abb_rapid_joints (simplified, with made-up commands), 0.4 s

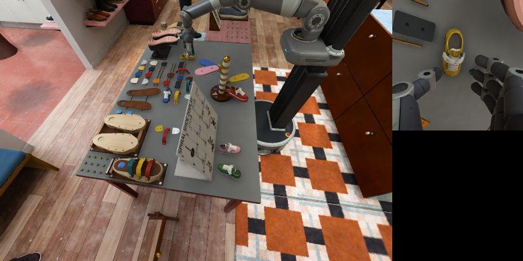R joints 7 74 -18 45 -10 68 45, 794 -229 90, 3 -19 -98, 19 -96 19, 58, tips 0 -42 176, 30 40 178, 0 40 178, -30 40 178. Torso joints 826. Base. Camera 616 1067 858, 6 -54 -84, -100 -8 -1
MoveAbsJ [6.7,74.5,-18.1,45.1,-10.3,67.7,44.9], v10, fine, tool0;
g_MoveTo 58.5;
Set_thumb [0.0,-42.0,175.6];
Set_index [30.3,40.0,178.2];
Set_middle [0.0,39.7,178.3];
Set_ring [-30.3,40.2,178.0];
Set_torso [826.0];
Set_base [0.0,0.0,0.0];

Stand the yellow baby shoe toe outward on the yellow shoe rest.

MoveAbsJ [6.5,75.1,-18.4,44.2,-10.3,67.4,46.1], v20, fine, tool0;
g_MoveTo 59.1;
Set_thumb [0.0,-42.5,175.7];
Set_index [30.3,40.3,178.3];
Set_middle [0.0,40.0,178.4];
Set_ring [-30.3,40.0,178.1];
Set_base [-0.1,0.0,0.0];
